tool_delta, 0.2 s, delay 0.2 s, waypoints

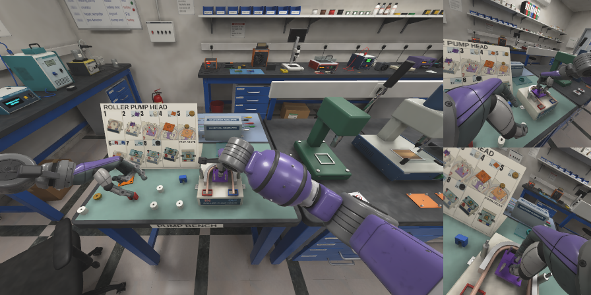R -4 443 365, -14 99 1, 2 0 100, 5, tips 15 33 125, 16 59 126, 7 45 63, -10 43 56. L -245 360 248, 68 71 -18, -25 0 -97, 25, tips 15 -19 124, 15 -75 126, 6 -44 74, -10 -40 66. Base. Head 0 41. Camera 545, 0 66 75, 100 0 0

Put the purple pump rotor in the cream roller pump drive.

R499500510500500499495t502512497i502488496m500499500r500499501 L500500500500501500500t500500500i500500500m501501498r500500499 B500500500
